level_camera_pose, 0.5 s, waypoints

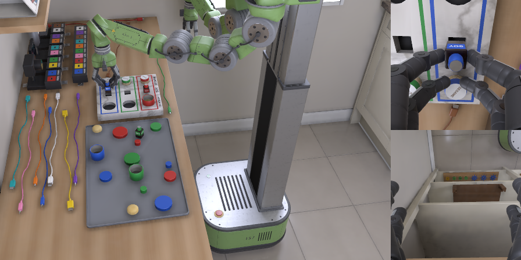R 5 1162 2058, 0 100 0, 17 0 -98, 126, tips 18 -74 147, 18 74 147, -18 74 147, -18 -74 147. L -327 1084 1508, 2 100 0, -98 2 -18, 20, tips 18 18 147, 18 -19 147, -18 -14 145, -18 13 145. Base. Camera 1157, 2 66 75, 100 -3 0
R501790765500600500517500402126t500500500i500500500m500500500r500500500 L418771627502600500402502482020t500500500i500500500m500500500r500500500 B500500500

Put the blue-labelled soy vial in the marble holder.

R501790764500600500517500402126 L418773627501600500402501482005t500494498i500510497m500504499r500496499
